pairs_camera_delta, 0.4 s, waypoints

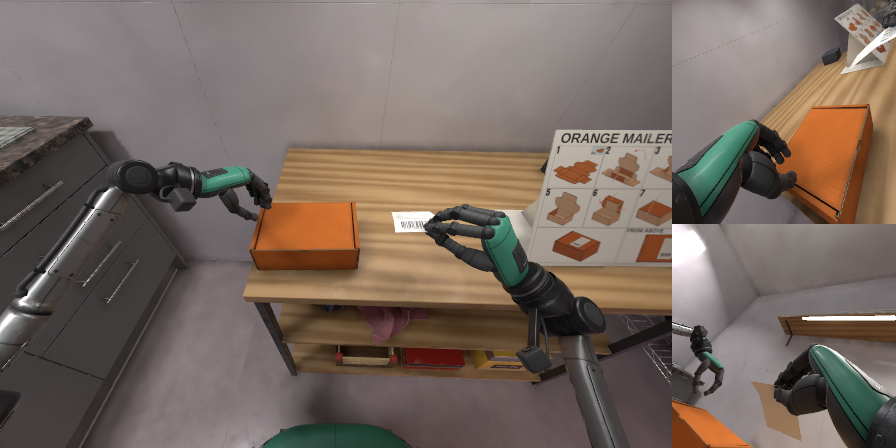R 160 7 411, -76 -29 59, -17 -78 -60, 0, tips 15 39 124, 21 51 125, 4 50 125, -13 48 122, -27 49 109. L -165 -32 545, 32 56 76, -60 74 -30, 19, tips 15 -29 124, 21 -64 125, 4 -61 125, -13 -58 122, -27 -66 109. Base. Head 0 39. Camera 1286, 0 -68 -73

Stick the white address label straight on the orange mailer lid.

R: position x=-74 y=-20 z=+39 rotation rx=+0.0 ry=-2.4 rz=-1.7 grip=+1 thumb thumb_x=+3 thumb_y=+12 thumb_z=-4 index index_x=-1 index_y=-9 index_z=-4 middle middle_x=+0 middle_y=-3 middle_z=-1 ring ring_x=+0 ring_y=-1 ring_z=-1 little little_x=+0 little_y=+0 little_z=+0 | L: position x=+3 y=-8 z=+8 rotation rx=+2.0 ry=+4.1 rz=+8.4 grip=-14 thumb thumb_x=+0 thumb_y=-8 thumb_z=+0 index index_x=+0 index_y=+6 index_z=+0 middle middle_x=+0 middle_y=+8 middle_z=+0 ring ring_x=+0 ring_y=+8 ring_z=-1 little little_x=+0 little_y=+8 little_z=+0 | base forward=+0 left=+0 turn_left=+0.0 | head pan=+0.1 tilt=+0.0
